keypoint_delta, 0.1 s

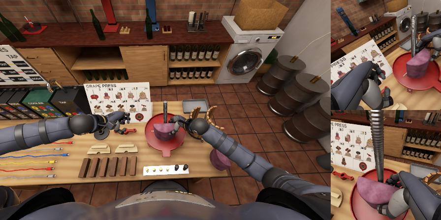R 29 643 322, -51 85 -14, -2 15 99, 50, tips 15 15 124, 20 79 125, 4 81 125, -14 82 122, -28 83 109. L -190 565 291, 30 95 -7, -24 0 -97, 14, tips 17 -26 107, 17 -67 108, 6 -44 74, -10 -40 66, -21 -39 60. Base. Head 0 55. Camera 831, 0 82 57, 100 0 0

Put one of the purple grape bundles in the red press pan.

R500500500500502510500499490t501500500i500499500m499500500r501500500l501500500 L500500499499499496501499505t500500500i500500500m499500500r500500500l500500500 B500500500
